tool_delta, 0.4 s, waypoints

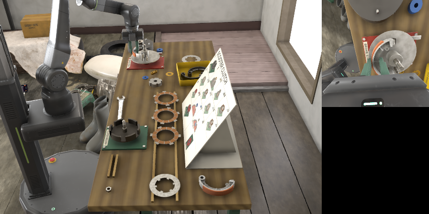R -183 846 1773, 0 100 0, 100 0 -2, 22. Base. Camera 929, -2 57 82, 100 4 0

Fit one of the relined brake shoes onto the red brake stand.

R500500520500500500478 B500500500
